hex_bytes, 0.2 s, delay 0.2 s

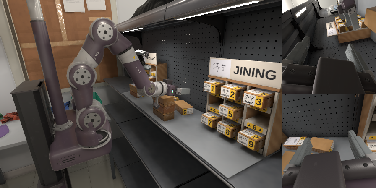R 181 244 788, 77 24 60, 61 1 -79, 91. L 26 112 967, 50 5 -86, 30 92 23, 91. Base. Camera 423, -2 31 95, 100 6 0

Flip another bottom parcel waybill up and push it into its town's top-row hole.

8766CE99FAFF77B70308B7FC80380280080080008A800800800
